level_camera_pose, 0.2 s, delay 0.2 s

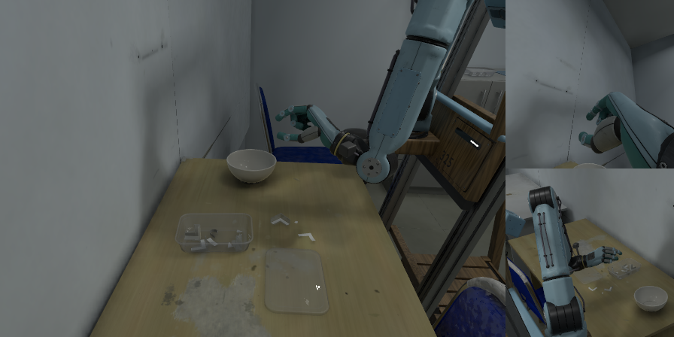R 77 293 801, -88 32 36, -8 -84 53, 14, tips 15 27 124, 16 67 125, 6 44 74, -10 40 66, -22 39 60. Camera 524, 1 45 89, 100 -2 0
R519573450412532536492416553014t500500500i500500500m500500500r500500500l500500500

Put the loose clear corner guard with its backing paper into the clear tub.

R520581444416545530463412530007t500506499i500494499m500500498r500500499l500499500
